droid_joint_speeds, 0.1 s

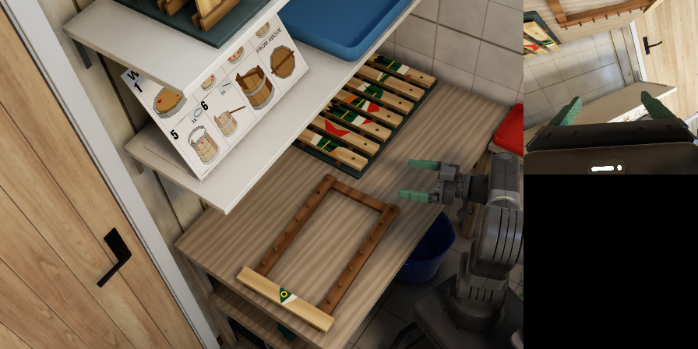R joints 49 -10 124 87 87 79, 333 19 272, 77 63 -7, -60 76 23, 110. Torso joints 366. Base. Camera -364 677 1604, 56 -21 -80, -52 -84 -14

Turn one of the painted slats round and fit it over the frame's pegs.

[0.00, 0.00, 0.00, 0.00, 0.00, 0.00, 0.00, 0.000, 0.120, -0.207, 0.00]
